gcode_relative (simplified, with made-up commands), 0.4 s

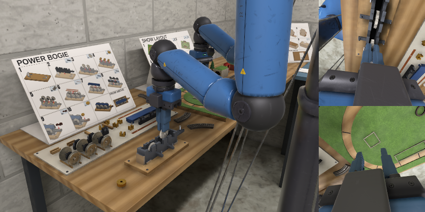R 305 -400 117, 0 0 -100, -64 -77 0, 40. L 300 66 89, 0 0 -100, 96 -28 0, 5. Base. Camera 33 772 460, 34 -86 -37, -93 -37 0

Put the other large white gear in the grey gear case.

T2 G91 G1 X0.0 Y0.0 Z-4.5 A0.0 B0.0 C0.5 S0.0
